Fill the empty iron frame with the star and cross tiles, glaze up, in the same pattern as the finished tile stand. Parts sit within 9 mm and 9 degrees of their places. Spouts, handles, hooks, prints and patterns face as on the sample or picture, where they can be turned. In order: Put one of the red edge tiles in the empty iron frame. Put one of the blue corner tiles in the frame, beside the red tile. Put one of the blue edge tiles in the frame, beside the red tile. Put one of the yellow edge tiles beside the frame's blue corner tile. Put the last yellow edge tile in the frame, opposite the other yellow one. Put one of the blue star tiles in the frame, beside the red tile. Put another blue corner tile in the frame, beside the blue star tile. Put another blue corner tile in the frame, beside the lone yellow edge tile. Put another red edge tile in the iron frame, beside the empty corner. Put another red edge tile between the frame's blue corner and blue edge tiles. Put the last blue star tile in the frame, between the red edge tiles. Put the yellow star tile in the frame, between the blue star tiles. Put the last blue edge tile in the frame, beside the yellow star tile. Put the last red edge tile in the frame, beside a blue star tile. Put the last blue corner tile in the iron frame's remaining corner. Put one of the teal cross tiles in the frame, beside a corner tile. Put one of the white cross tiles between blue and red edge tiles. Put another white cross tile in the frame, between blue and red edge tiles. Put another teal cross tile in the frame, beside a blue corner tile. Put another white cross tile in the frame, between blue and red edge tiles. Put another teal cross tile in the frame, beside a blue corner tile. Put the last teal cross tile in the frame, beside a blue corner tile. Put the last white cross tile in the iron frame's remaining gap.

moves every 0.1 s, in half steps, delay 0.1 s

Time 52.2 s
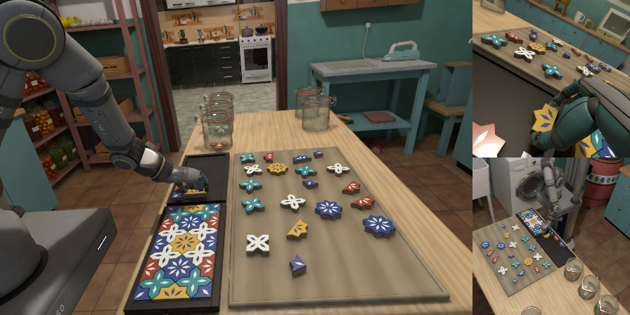C526 R464600411508593537600494495027t513512604i513566605m506537554e430494348

R501508496
R501502496
hold
hold
hold
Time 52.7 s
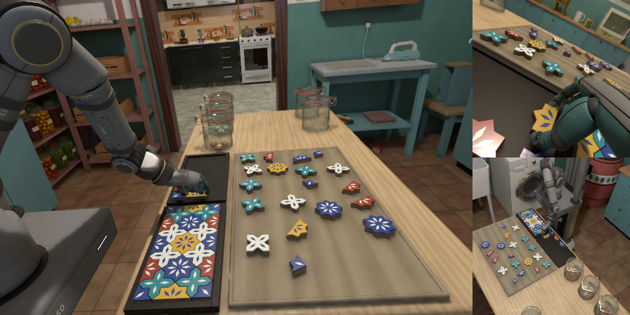C526 R464602410508593537600494495027t513512604i513566605m506537554e432495349

Rt501506500i501495500
Rt500501500i500499500
Rt500499500i500501500
Rt500498500i500501500
Rt500498500i500502500
Rt500497500i500503500
R500500498t500497500i500504500
Rm500499504
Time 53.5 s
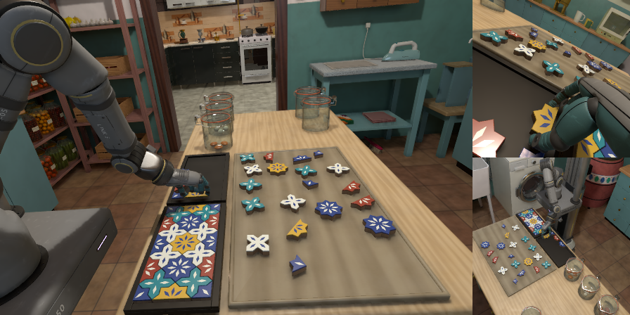C526 R464602410508593537600494495032t513509605i513569606m506537554e432495349

Rt500499500m500500505
Rm500500505
R502494498m500500505
R502488498
R500476498
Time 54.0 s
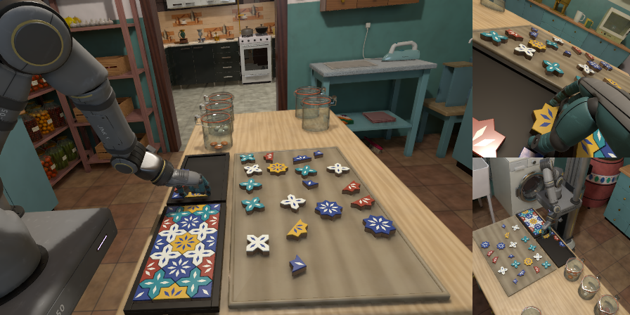C526 R464602410508593537600494495035t513507604i513572606m506536560e431495349

R500466498m500500501
R516460491500492500500
R543462473498482500500
R572468455494470501500e485482448
R592476440492462502500
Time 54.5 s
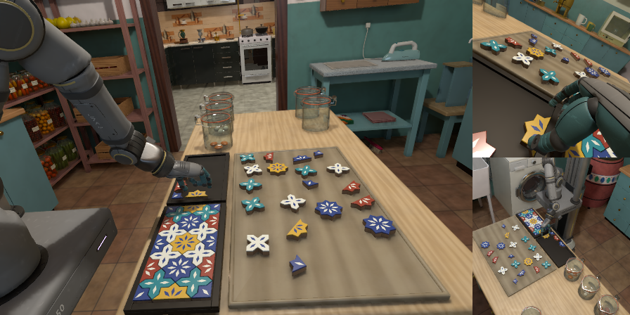C526 R467595409506593537600494500035t513506604i513572606m506536562e425490345

R601484434492458500500
R604492432492456500500
R604496432492456500500
R604498432492456500500
R604500432491456498500
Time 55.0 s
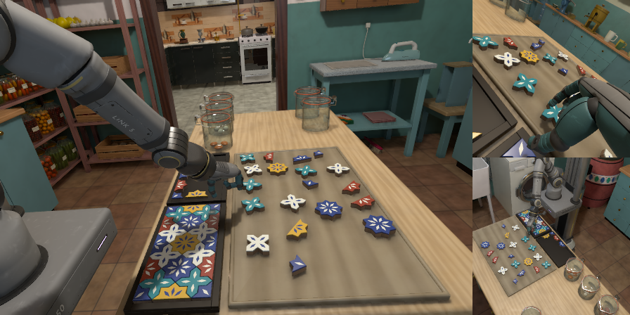C526 R489591394494595531594495533035t513506604i513572606m506536562e430492330

R605502434491456498500
R603504434493456497500
R601506436493458497500
R594510440493462497500
R581514449493466495500
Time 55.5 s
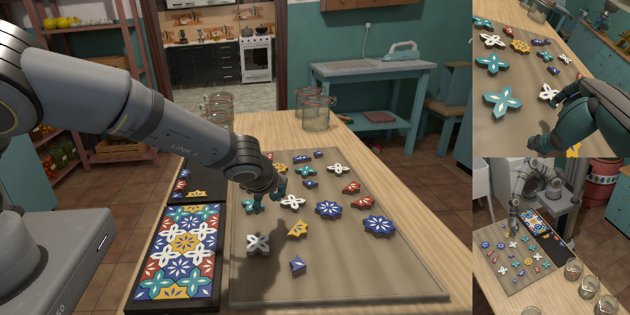C526 R515592377486597520575498566035t513506604i513572606m506536562e445511316

R559516461495474497500
R539516472497484496500
R522512485500492498500
hold
hold
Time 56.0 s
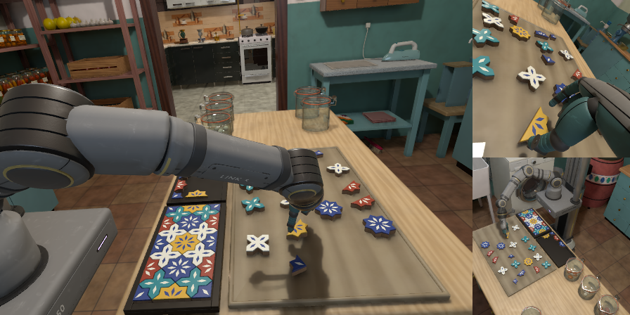C526 R526596370485598514563498577035t513506604i513572606m506536562e451521316

hold
hold
R500500498
hold
R498500498
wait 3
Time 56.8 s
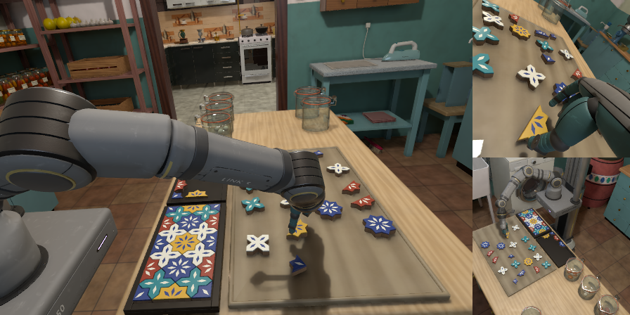C526 R526596369485598515563498578035t513506604i513572606m506536562e451521316

R500508500
R500516500
R500526500
R500528498
R500524498
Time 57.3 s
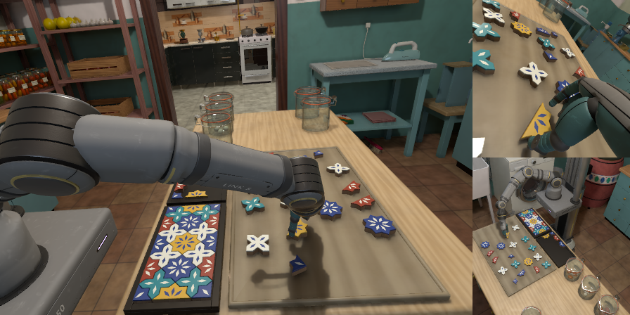C526 R526600370485598515563498578035t513506604i513572606m506536562e451523316

R500514498
R500506500
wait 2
R500500498
hold
Rt500503500i500498500
Rt500505500i500496500
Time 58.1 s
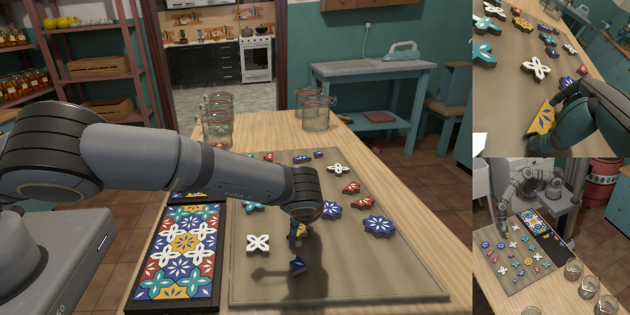C526 R526602369485598514563498578035t513507604i513572606m506536562e452525316

Ri500496500
Rt500504500i500496500
Rt500504500i500495500
Rt500501500i500499500
Rt500504500i500495500
Rt500509499i501491499m500500498
R500498500t500511499i501489499m500500497
R500490500
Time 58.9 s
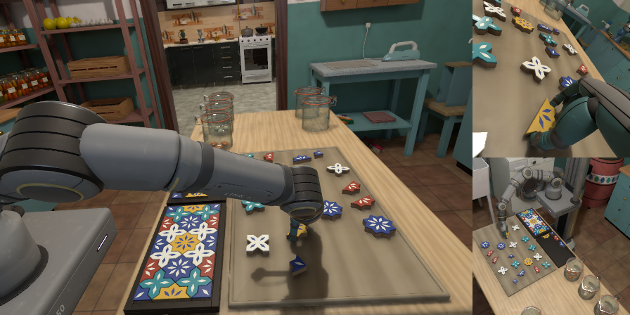C526 R526602369485598515563498578027t513511605i512566606m506536561e452525316

R500480500t501513498i501488498m500500497
R500466498
R496458503m500500497
R483460526500506500500
R465470556500514500500
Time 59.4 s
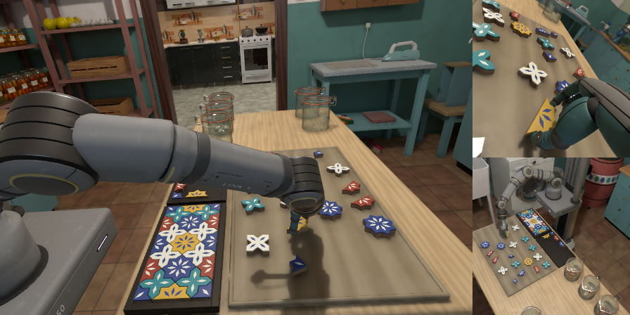C526 R526597369485598514563498578026t512512604i513566605m506536557e451522316

R449480582500522500500m500500498
R442486596500526500500
R437492601500526500500
R435494603500526500500m500501498
R435496603500526500500
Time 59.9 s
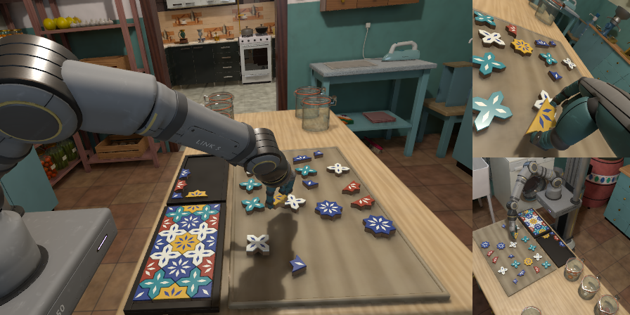C526 R514593390488598517576498565026t513512604i513566605m506536554e444506328

R435498603500526500500
R437498603500526500500
R437498601500528500500
R437498603500528500500
R435500603500528500500
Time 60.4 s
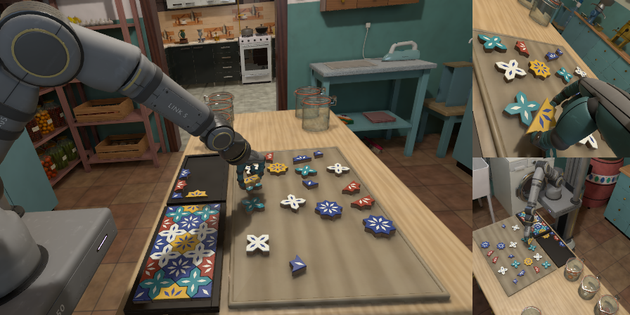C526 R501593411491598519587499549027t513512604i513566605m506537553e436499349

R436500605500526500500
R435500603500526500500
R435502603500526500500
R435502603500526498500
R436502605500526498500
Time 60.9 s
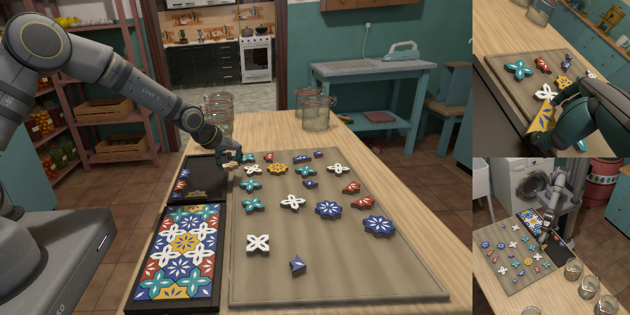C526 R487594436495598520596499529027t513512604i513566605m506537553e414502378

R436502605500526498500
R437504603500526498500
R440506596500526498500
R447508582500522500500
R457510568502518500500
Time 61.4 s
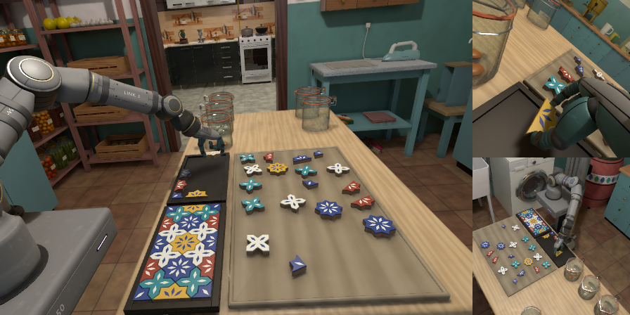C526 R472595460500598520600498508027t513512604i513566605m506537553e394520394

R473510546502514500500
R481510528
R492506512500504500500
hold
hold
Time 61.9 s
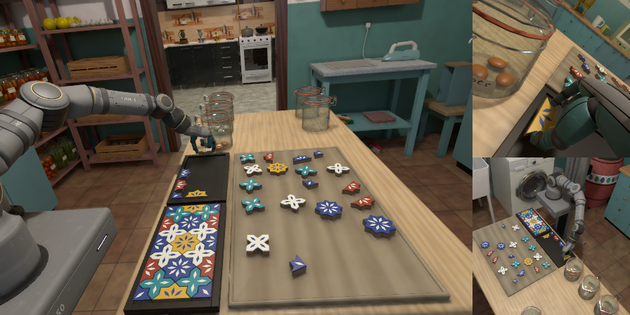C526 R465597471502598520600498498027t513512604i513566605m506537553e393531397

hold
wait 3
R504496499
hold
R502498498
hold
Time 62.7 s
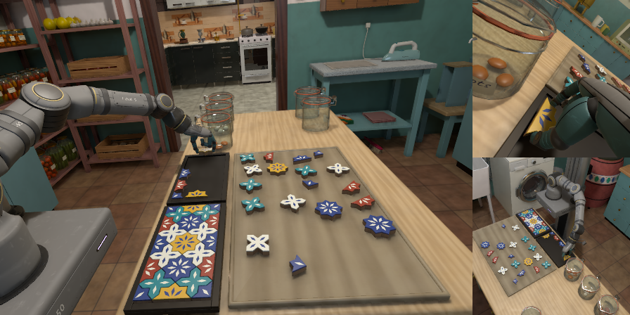C526 R466597471502598520600498498027t513512604i513566605m506537553e394532397

hold
R501502496500502500500
R501508494
R499516494
R499520496
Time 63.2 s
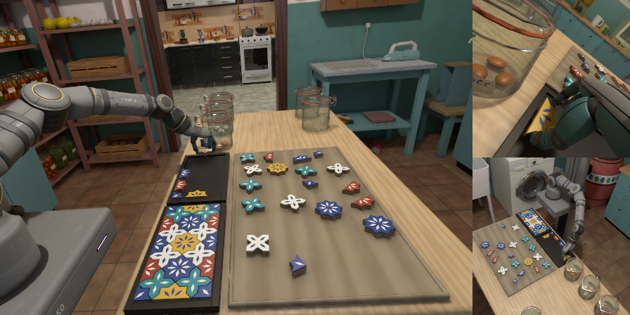C526 R465598470502598520600498497027t513512604i513566605m506537553e393532398

R500518500
R502512500
R502506502
hold
R500500502
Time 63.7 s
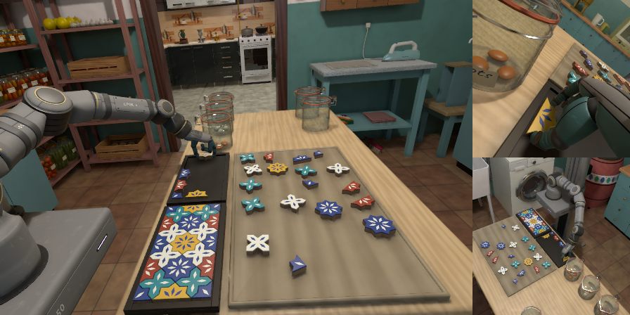C526 R465602471502598520600498497027t513512604i513566605m506537553e394534398

hold
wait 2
Rt501509499i501491499
Rt500503500i500497500
Rt500499500i500501500
Rt500499500i500501500
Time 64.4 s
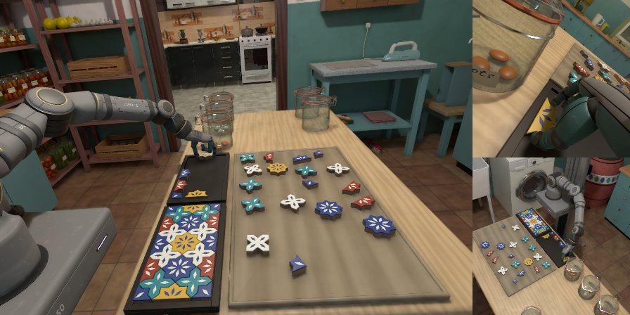C526 R465602471502598520600498497027t512512604i513567605m506537553e394535398

Rt500498500i500502500
Rt500498500i500502500
Rt500495500i500505500m500500501
Rt500495500i500505500m500500505
Rm500499507
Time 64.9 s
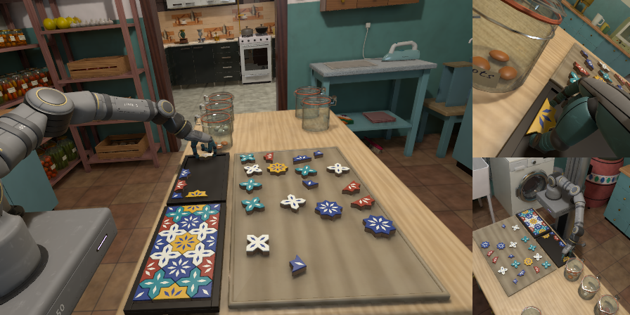C526 R465602471502598520600498497033t512508605i512570606m506537553e394534398

Rm500499506
R502498498m500500505
R502492498
R502482498
R500470498
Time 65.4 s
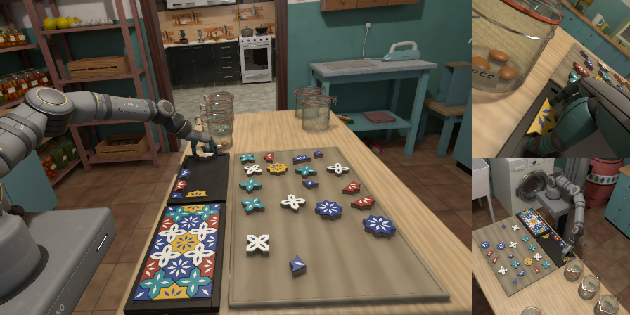C526 R465601471502598520600498497038t512505605i512574606m506536562e394534398

R505462493
R523462475500498500500e497472495
R547466452498494500500
R568476431496492501500
R579484418494490501500
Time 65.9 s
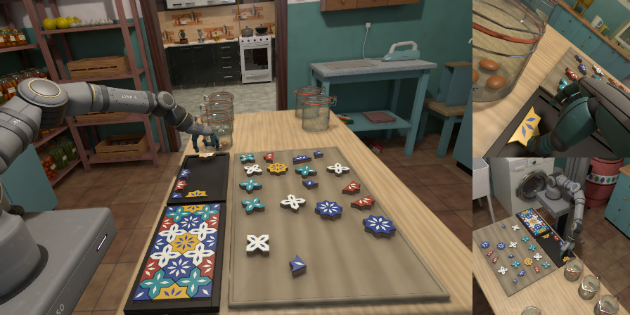C526 R469594467502598520600498498038t512504605i512574606m506537562e393528397

R584488413494488499500
R586490411494488499500
R586494411494488499500
R586496411494490499500
R586496413494490499500
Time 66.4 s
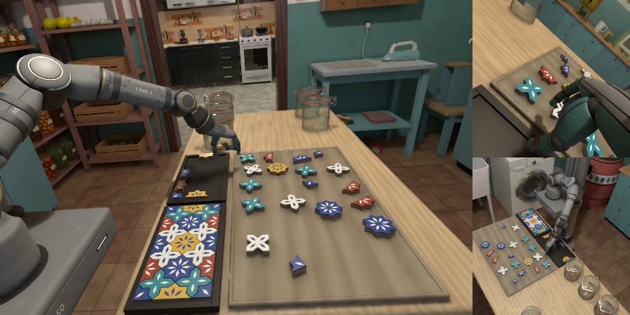C526 R488591448501599515600498508038t512504605i512574606m506537562e403517391

R584496413494490499500
R584498413494490499500
R584500411494488499500
R586500411494488499500
R586500411494488499500
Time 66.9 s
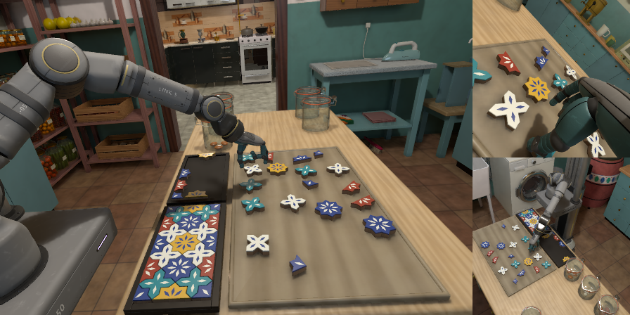C526 R507591428500599510599498516038t512504605i512574606m506537562e419511383

R586500413494490499500
R584502413496490499500
R584504411496490499500
R584504411495488497500
R582508414493488497500
